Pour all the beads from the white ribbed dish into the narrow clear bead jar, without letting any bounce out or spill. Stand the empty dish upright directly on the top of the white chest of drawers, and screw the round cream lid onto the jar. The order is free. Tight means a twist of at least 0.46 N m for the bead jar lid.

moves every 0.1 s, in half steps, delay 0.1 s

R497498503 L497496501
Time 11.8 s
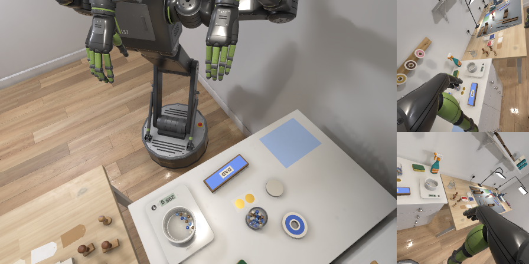C558 R431609380501600500476500403096t515488623i521606624m504606625r487607622l472604602e361552418 L507603374501600500525500597096t515512623i521394624m504394625r487393622l472396602e563598432

hold
R499498502 Li501500500r500511501l500502501
R499498502 L497498503i502500500m501500500r500542494l502524507
Li502500500m502500500r502563467l506554496
Lr503550448l507560468
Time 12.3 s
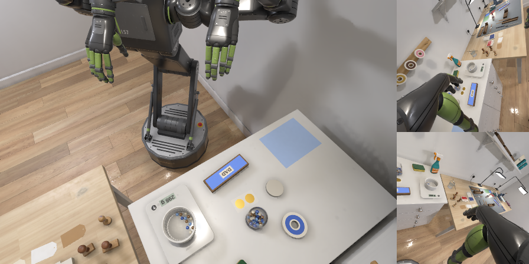C558 R431609380501600500476500403096t515488623i521606624m504606625r487607622l472604602e361552418 L507603374501600500525500597096t515512623i523395624m505394625r488438613l474424609e563598432

Ll505538455
Ll501511465
Ll500500486
Rt500501500i500499500m500499500r500499500l500499500 Lt500499500i501501500m500501500r500499495l500499494
R495502503499500496500t500504501i500498501r500495500l500497502 L501500498t500488501i500513501m500512500
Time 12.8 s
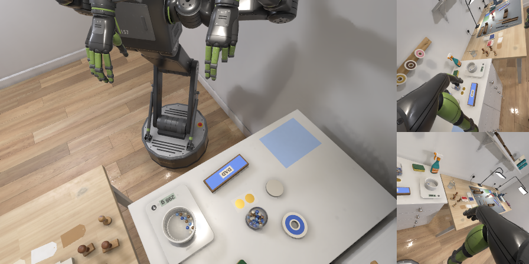C558 R431609380501600500476500403096t515488623i521605624m504606625r487606622l472604602e361552418 L506603374501600500525500597096t515512623i523395624m506394625r490460569l478462562e563598432

R489510501499498489500t500521504i500488503m500492500 L507504492499498502500i500508501
R478524497499496478500t500508502i500494501m500498500 L516512482499494502500t500493501i500506500m500510500
R466540495499494466500t500498500i500499500m500498500 L526522473499490504500t500498500m501500500
R454554493496492454500i500505499 L537532458498486506500t500492501i500506501m500503500r500500499l500499499
R447566493497492446500m500499500 L550542445497484508500t500499500i500501500m500501500r499500500l500499500
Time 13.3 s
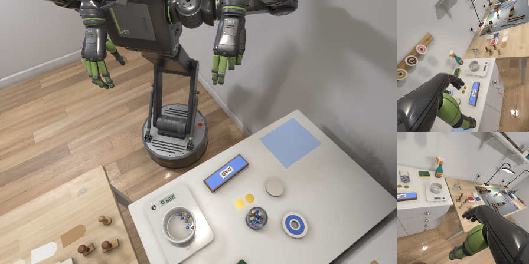C558 R425618379525597498480503402092t515495625i521600626m504602625r487602622l472601604e342563419 L513608367497600500518501598078t515499625i524406625m506405625r490460566l478461560e564594441

R446572491496490442500 L559550437497482508500t500492501i500505501m500506500r500500499l500500499
R448574491497490440500 L567554432497478508500t500501500i500499500m500501500r500500501l501500500
R454574493497490440500 L568558428497476509500t500494500i500502500m500503500r500500499l501500499
R461576491495490439500 L569558426497478509500t500504499i500499499m500498500r500500501l500500501
R469576492495490439500 L563558424497478509500
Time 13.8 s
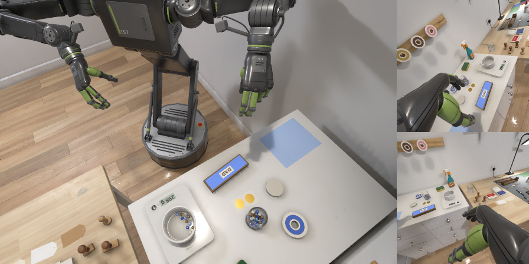C558 R414637376573568500494507400094t515493625i521602626m504601625r487602622l472601604e312600434 L530623347488599497498503600070t515494625i523409626m506410625r490460566l479461559e564594441

R475576492497490440500 L553558423497478509500
R478578491497490440500 L542558417497478508500
R480578491495492439500 L531558411497476508500
R482572492495492444500 L518558407497476509500
R485562493495492450500e521554482 L509558404497478509500r500500499
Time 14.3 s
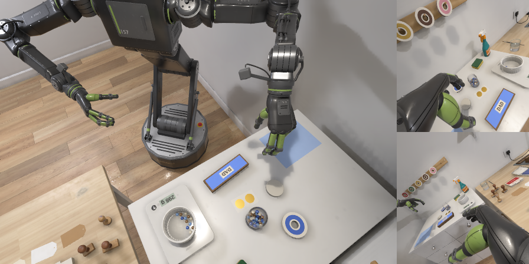C558 R410657374598520507506503400094t515493625i521602626m504601625r487602622l472601604e309621441 L541639324480598492477503597076t515499624i524408625m506408625r490460567l478461560e562604425

R489544494497494463500e522552484 L503556402497478509500
R494528500499496477500e518538489 L499554403497476509500
R497512501498498487500e511520493 L497550406497478509500
Re506508496 L497550413497480508500
L496542423496482505500
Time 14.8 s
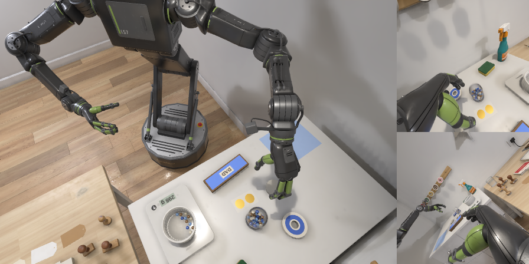C558 R408664373599500511511500401094t515493625i521602626m504601625r487602622l472601604e313630439 L543655297473595487458501591076t515499624i524408625m506408625r490460566l478461560e550618402

L495532437496484505500
L496522454499488504500
L497512472497492503500
L496506486497496501500
hold
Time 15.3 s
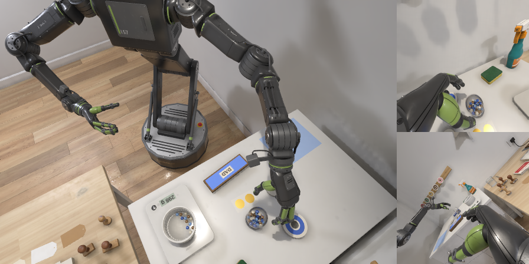C558 R408664373599500510510500401094t515493625i521602626m504601625r487602622l472601604e313629439 L543662286471594483449500586076t515499624i524408625m506408625r490460566l478461560e540622391

hold
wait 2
R497498503
R496496505 L496494505
hold
hold
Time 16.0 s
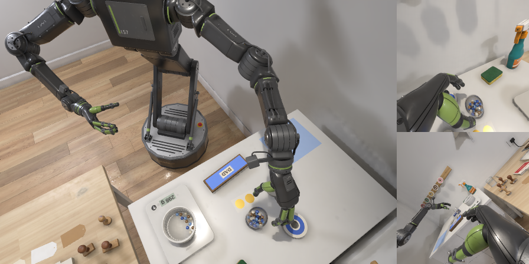C558 R408664373599500510510500401094t515493625i521602626m504601625r487602622l472601604e312629439 L542661286471594483449500586076t515499624i524408625m506408625r490460566l478461560e540622392

hold
R499498502 L496502501
L494512500
L490526499
L488538498e490510491
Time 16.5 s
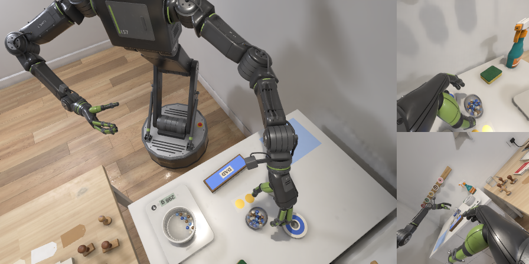C558 R408664373599500510510500401094t515493625i521602626m504601625r487602622l472601604e313629439 L541665285471594483449500586076t515499624i524408625m506408625r490460566l478461560e539623391

L487542496
L487540496
L490530499
L494518500
hold
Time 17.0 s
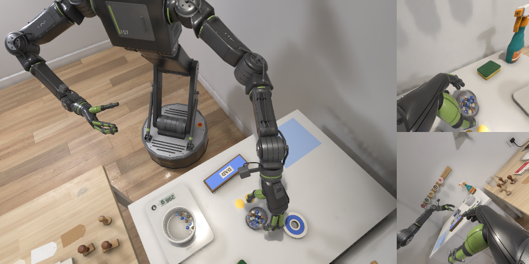C558 R408664373599500510510500401094t515493625i521602626m504601625r487602622l472601604e312629439 L539675284471594483449500586076t515499624i524408625m506408625r490460566l478461560e536627390

hold
L499496504
hold
Lt500494500i500506500m500505500
hold
Lt500494500i500506500m500505500
Lt500495500i500506500m500505500
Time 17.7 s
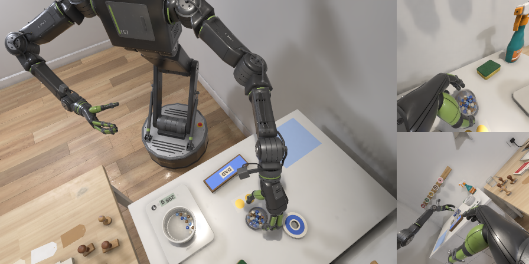C558 R408664373599500510510500401094t515493625i521602626m504601625r487602622l472601604e312629439 L539675284471594483449500586066t515494624i524413625m506412625r490460566l478461560e536627390

Lt500495500i500506500m500505500
Lt500495500i500506500m500505500
Lt500495500i500505500m500505500
Lt500496500i500505500m500505500
Lt500496500i500505500m500505500
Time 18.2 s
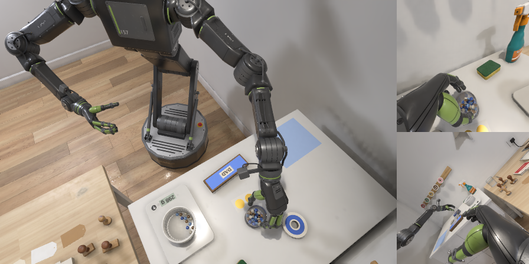C558 R408664373599500510510500401094t515493625i521602626m504601625r487602622l472601604e312629439 L539675284471594483449500586051t515487624i524421625m506419625r490460566l478461560e536627390

Lt500501500i500501500m500502500
Lt501485498i499506499m500506498r500500499l501500499
Lt502469493i499513498m500513496r500500497l501500497
Lt503458487i498519496m500519494
Lt503461488i498519496r500500497l501500497
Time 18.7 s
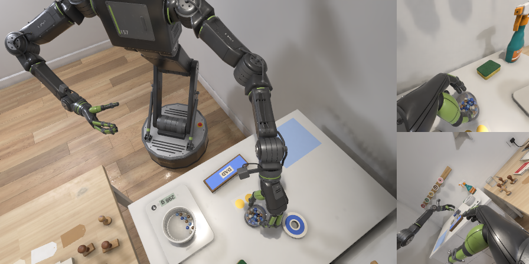C558 R408664373599500510510500401094t515493625i521602626m504601625r487602622l472601604e312629439 L539675284471594483449500586046t516484624i524424625m506422625r490460564l479461558e536627390

Lt503460487i498522495m499522493r500500497l501500497
hold
Lr500500497l500500498
Lt503459486i498520495l500500498
L496494505r500499497l500500498
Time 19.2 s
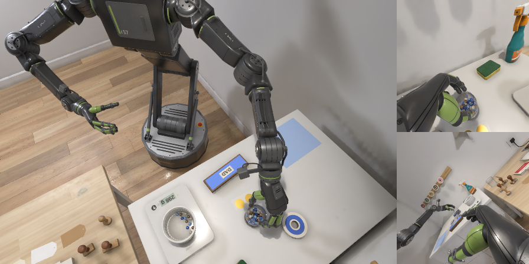C558 R408664373599500510510500401094t515493625i521602626m504601625r487602622l472601604e312629439 L539675284471594482449500586045t515484624i524425625m506422625r490460559l479461554e536627390

L491488510500502500500
L484480516500506500500i497517496m500523493l500499499
L476470522500510500500i497514496m500524492r499499499l500499499
L467458529500512500500
L456452536499516502500
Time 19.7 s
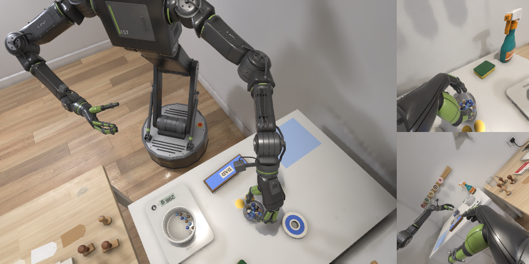C558 R408664373599500510510500401094t515493625i521602626m504601625r487602622l472601604e312629439 L534669288470594484455501589042t516481624i524428625m504421626r490459557l478460552e541625394

L446456543501520503500i498515496r500499499l500499499
L437462551502524501500
L425468560500528500500
L419476568500532500500
L411482572501534503500e523482527
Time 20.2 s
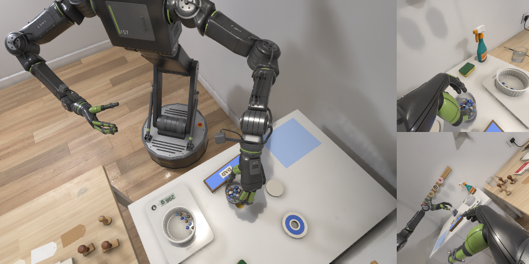C558 R408664373599500510510500401094t515493625i521602626m504601625r487602622l472601604e312629439 L516661302467594492477501597042t516481624i524428625m504421626r490458556l478459551e550622403

L406486574501536503500
L403486577499538502500
L403486577500538500500
L403486575502536501500
L401488577501538503500t501462487r500499499l500499500
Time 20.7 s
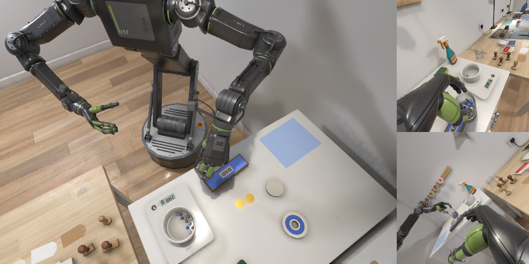C558 R408664373599500510510500401094t515493625i521602626m504601625r487602622l472601604e312629439 L490658323467594503511500599042t516481624i524428625m504421626r490458556l478459551e553619407

L401488577499538502500
L403486575500536500500
L403486575502536501500
L403486575501536503500
L403486575499536502500e471512465
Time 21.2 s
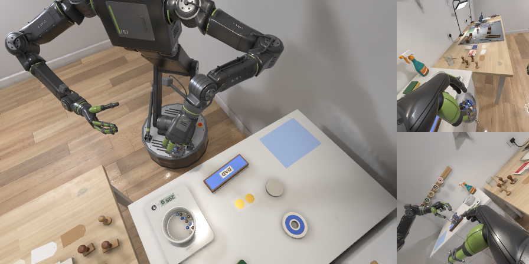C558 R408664373599500510510500401094t515493625i521602626m504601625r487602622l472601604e313629439 L464656344469594515544500590042t516481624i524428625m504421626r490457556l478458551e550622404

L403488575500536500500
L406488574500536500500
L408488573500534500500
L414488568500532500500
R501498503 L422488565500528500500
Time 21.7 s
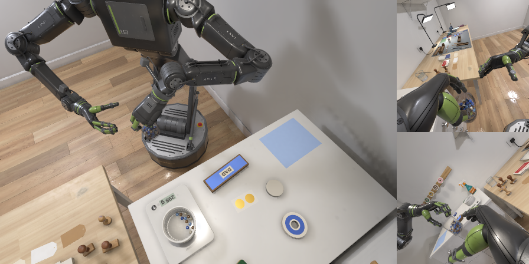C558 R408664373599500510510500401094t515493625i521602626m504601625r487602622l472601604e313629439 L439653364476594524570500571042t515481624i524428625m504421626r490457556l478458551e538628392

R509498503 L433490556499524502500t501462487m502525491
R522498505 L448492544499520502500
R540496507 L465494529500514500500
R556498508 L479494518500508500500
R566498509501502498500 L492496510
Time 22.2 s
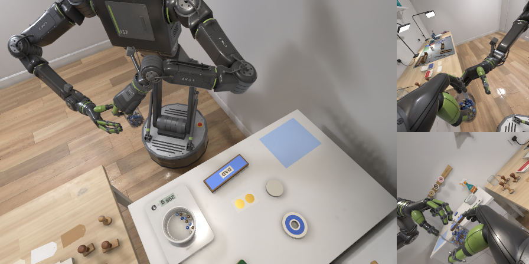C558 R416664374599500510510500401094t515493625i521602626m504601625r487602622l472601604e315634437 L426652374480594528581500559042t514481624i524429625m506421626r490457556l478458551e527631385

R570498511
R566498509
R561498507
R544498506
R528498505
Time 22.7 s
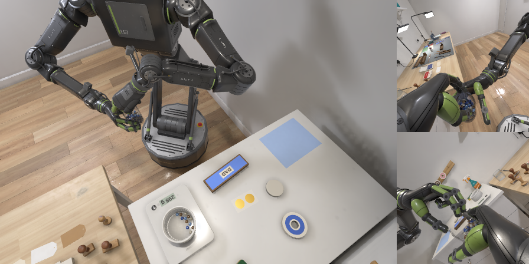C558 R433664375600499510510500400094t515493625i521602626m504601625r487602622l472601604e323647436 L426652374480594528581500559042t514482624i524429625m506421626r490457556l478458551e527631384

R513498504
Ri500499500
hold
Rl501499500
Rt500504500m500495500r500495500l501500500
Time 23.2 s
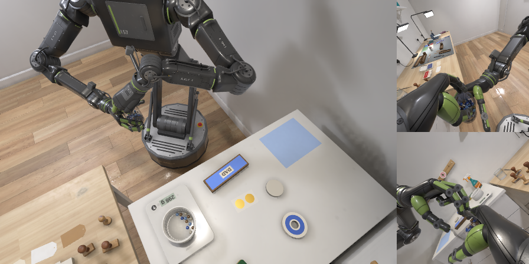C558 R434664375600499509509500400093t515493625i521601626m504601625r487602622l472601604e324649437 L427652374480594528581500559042t515482624i524429625m506421626r490457556l478458551e527631384

Ri500501500l500501499
Rt500504500m500495500r500495500l500503498
Rt500503500m500495500r500495500
Rt500504500m500495500r500495500
Rm500495500r500495500
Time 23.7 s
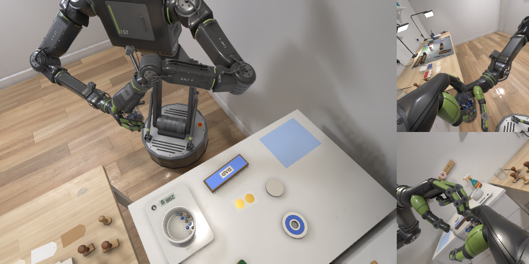C558 R434664375600499509509500400083t515499625i521602625m504593625r488593622l473602604e324648437 L427652374480594528581500559042t516482624i524429625m506421626r490457556l478458551e527631384

Rt500503500m500495500r500495500
Rt500503500m500495500r500495500
Rt500503500m500495500r500495500
Rt500503500m500495500r500495500
Rt500503500m500495500r500495500
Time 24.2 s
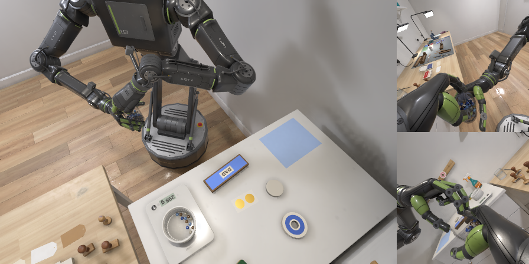C558 R434664375600499509509500400075t515504625i521602625m504585625r488585622l473602604e324648437 L427652374480594528581500559042t516482624i524429625m506421626r490457556l478458551e527631384

Rt500503500m500495500r500495500
Rt500503500m500495500r500495500
Rt500503500m500495500r500495500
Rt500503500m500495500r500495500
Rt500503500m500495500r500495500
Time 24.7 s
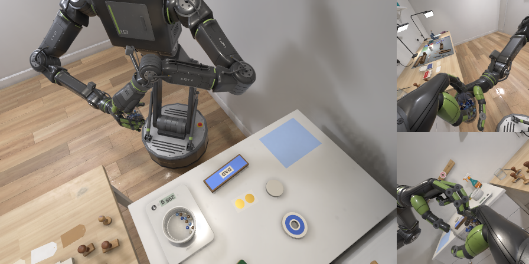C558 R434664375600499509509500400067t515508625i521602625m504577625r488578622l472602604e324648437 L427652374480594528581500559042t516482624i524429625m506421626r490457556l478458551e527631384

Rt500503500m500495500r500495500
Rt500503500m500495500r500495500
Rt500503500m500495500r500495500
Rt500503500m500495500r500501500
Rt500503500m500495500r500501500
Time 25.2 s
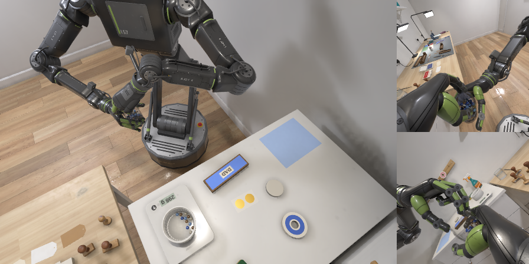C558 R434664375600499509509500400058t515513625i521602625m504569625r488572622l472602604e324648437 L426652374480594528581500559042t516482624i524429625m506421626r490457556l478458551e527631384

Rt500503500m500495500
Rt500503500m500495500
Rt500503500m500495500 Lt502461487i497515496
Rt500503500m500499500
Rt500503500
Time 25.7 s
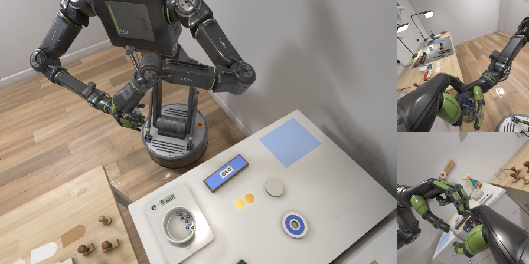C558 R434664375600499509509500400051t515517625i521602625m504564626r488573622l472602604e324648437 L426652374480594528581500559042t516482624i524429625m506421626r490457556l478458551e527631384

Rt500503500
Rt500503500
Rt500503500
Rt500503500
Rt500503500
Rt500499499m500499499r500504500l500499501
Rt500508498i500495501m500496498l500498501
Rt501517496i500490503m500494498
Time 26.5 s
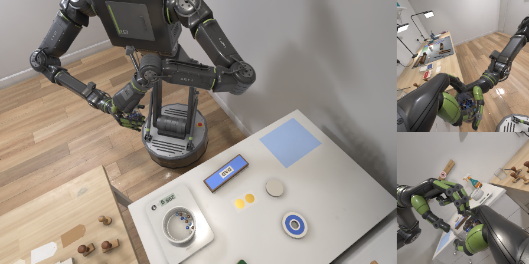C558 R434664375600499509509500400045t515523624i521601626m504564625r488576622l472601604e324648437 L426652374480594528581500559042t516482624i524429625m506421626r490457556l478458551e527631384

Rt502522494i500487503m500493498l500501500
Rt501517495m500493498r500498500l500502499
Rm500493498r500497499l500501500
Ri499491501l500498501
Rt501517496r500501500
Rm500496499l500501500 Lt500470492i497512497m500519494
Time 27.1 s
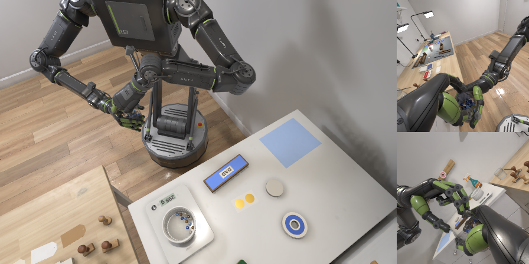C558 R434664375600499510510500400037t515526623i521596627m504560624r488574621l472600604e324648436 L426652375480594528581500558042t516482624i524429625m506421626r490457556l478458551e527631384

Lt500490498i499504499m500507498
Ri500494501r500499500l501500500 Lt500501500i500499500m500499500
Rl500498501 Lt500503500i500496500m500497500
Lt500504500i500494500m500495500
Lt499516499i500480500m500484499r500502504l501502503
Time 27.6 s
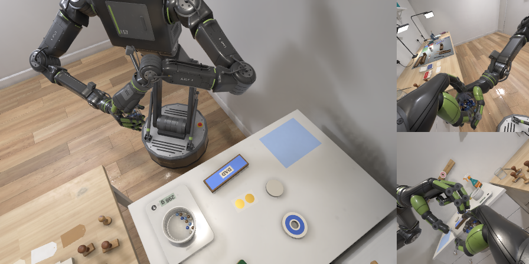C558 R434664375600499510510500400037t515525623i520595627m504560624r488575621l472599605e324648436 L426652374480594528581500559050t517487624i524425625m506418626r490457556l478458551e527631384

Lt498528498i500470500m500475500l501503504
Ri500495501m501497499r500501500l500501500 Lt499523499m500481500r500502507l500501503
Lt499510499i499489499m500492499l500500502
Lr500500504l500500502
Rr500499500l500498501 Lt500498501m500501500r500500502
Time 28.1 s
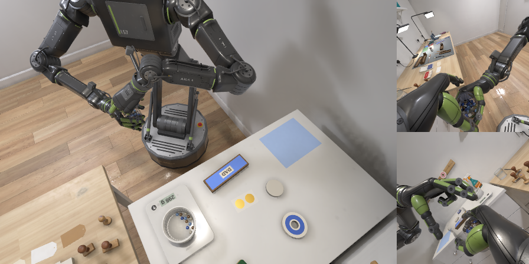C558 R434664375600499509509500400037t515525623i521595627m505560624r488576621l472599605e324649437 L426652374480594528581500559096t515511623i524396625m506396625r490460563l478460555e527631384

Lr500500502l500500502
Lr500500502
Rt502518496r500501500 Ll501500502
hold
L499492502
L499484502l500501501
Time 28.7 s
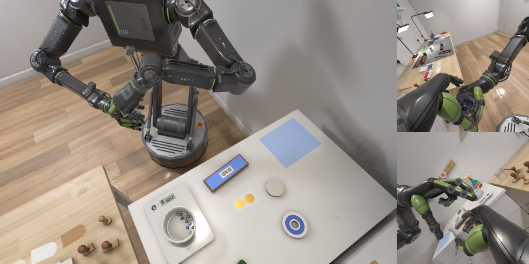C558 R434664375600499509509500400037t516525623i521595627m505560624r488576621l472598606e324649437 L426651374480594528581500559096t515510624i524396625m506396626r490460566l479460558e527631384

Ri500496501m500498500r500499500 L503472497500498500500
L508464490499494502500
L518464470501484504500
L531468451502476507500
L546478431501466511500
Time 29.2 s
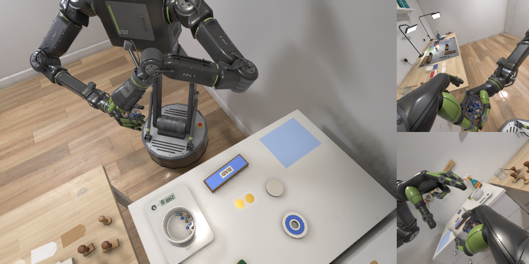C558 R434664375600499509509500400038t516526623i521596627m504561625r488575621l472598606e324649437 L430643367474593525574502567096t515510624i524396625m506396626r490460566l478461559e530627385

Rr500501500l501499500 L555488415500458513500
L561492406502454513500
L561494404502452513500e535490528
Rt499517496l501499500 L561500404499452515500
L559506406499450515500
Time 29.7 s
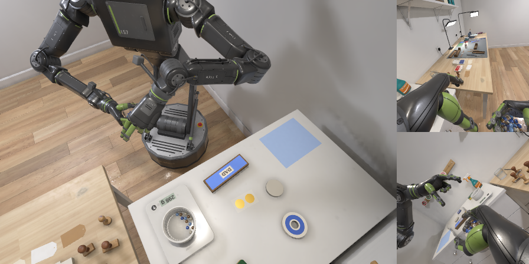C558 R434664375600499509509500400038t517526623i521596627m504561625r488576621l472596606e324649437 L446641341454588511538509592096t515510624i524396625m506396626r490460566l478461559e541625393

L558514408499448515500
L557522409501448515500
L555530411501446515500
L552536412499444515500
L552538414499444515500
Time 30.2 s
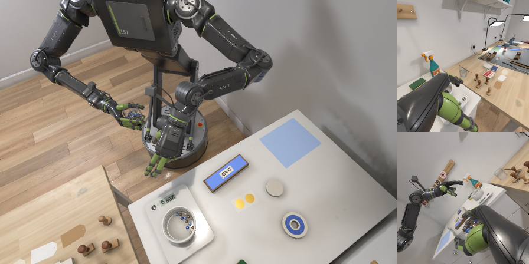C558 R434664375600499509509500400038t517526623i521596627m504561625r488576621l472596607e324649437 L462648314443581485488509599096t515510624i524396625m506396626r490460566l478461559e541630396

L550538413501444515500
Rt498517497r500499500 L550538411501444515500e463532479
L547538415499444515500e456530475
L542532425500450513500
L533526437499458510500
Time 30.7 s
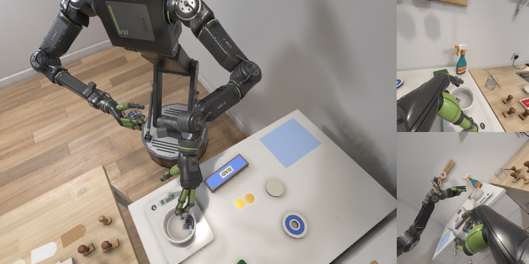C558 R434664375600499509509500400039t517525624i521596627m504561625r488575621l472596607e324649437 L476659290446573458441502580096t515510624i523396625m506396626r490460566l478461559e532638391

L521516454497470508500
Rt497518496i501496501r500501500 L511508474499482504500
L504502489499490502500
hold
L497496503
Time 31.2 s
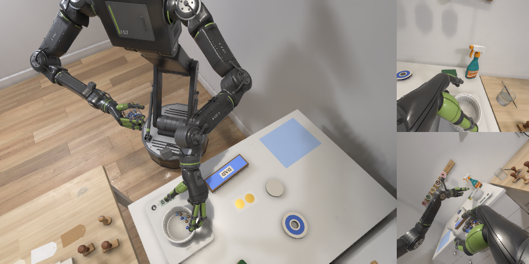C558 R434664375600499509509500400039t516525624i522596627m504561625r488576621l472596606e324649437 L480662282450570449428500570096t515510624i523396625m506396626r490460566l478461559e526640388

hold
hold
Rr500499500l502501500 Lt500503499i500496498m500498499r500500501
Lt499512495i499486493m499491495r499499515l501501505
Rl502501499 Lt498520489i498479487m499482489r497477541l499493530
Rt501517496l500504498 Lt501521486i498481486m498480487r496434544l494459545
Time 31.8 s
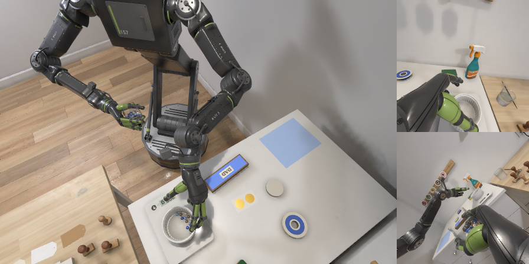C558 R434664375600499509509500400039t514525623i522597627m504561625r488575621l473598606e324649437 L480662282451570449428500570096t515517621i523387621m506390622r490460576l479462563e526640388

Lt498514488i499488489m499487491r498415521l488422524
Ri499496501r500501500l500505498 Lt501507492i499493493m499490492r501441500l490426496
Lt500503496r502476492l496458482
Rt503515497l500499500 Li500498499r500489494l502487489
L499498502t500497504i500505504m500504504r500500502l504501501
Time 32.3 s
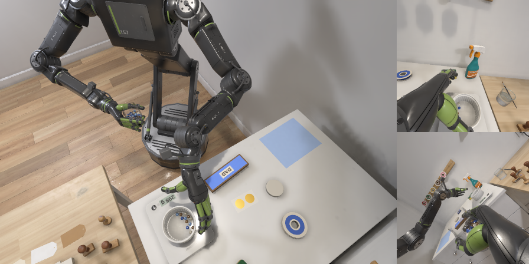C558 R434664375600499509509500400038t514526623i521597627m504562625r488576621l473602603e324649437 L480662282451570449428500570096t515536606i521370607m504370608r488376609l468380589e526640388

Rr500499500l500498501 L497506501t500496505i500505505r500502503
L494516498i500505504m500505504r500505504
Rt500516497l500499501 L494530494t500495504i500504504m500505504r500503502
L490544491i500504504m500504504
L489552488t500496502r500501501
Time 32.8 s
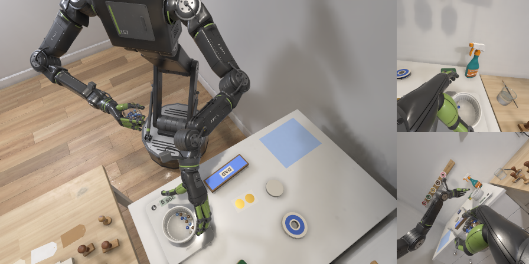C558 R434664375600499509509500400039t516526623i521597627m504562625r488575621l473599605e324649437 L479667280451570449428500570096t515530612i521377613m504377614r488378611l471382592e523643388

Rr500501500l500501499 L489552488t500499500i500502501m500501500
L489550488500500500500t500494503i500505502m500503500
Rl500503498 L490546491t500501500i500501500m500501500
Rt502516497r500499500l500487505 L494534494501500498500t500498501i500503501m500502501e481504494
L495522496t500495503i500504502m500502502
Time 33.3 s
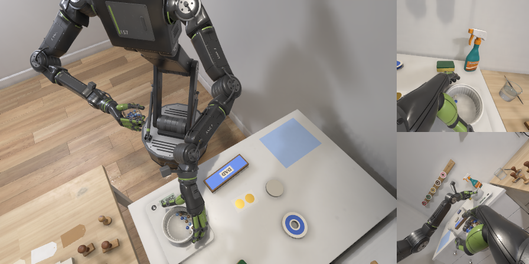C558 R434664375600499509509500400039t515526623i521598627m504562625r488576621l472600604e324649437 L477682277450571450428500570096t515526615i521381616m504380616r488378612l471382592e516647387

Lt500501499i500498499m500499500
Rt501516496i500494501m500496498r500501500l501498501 L497500503
hold
hold
hold
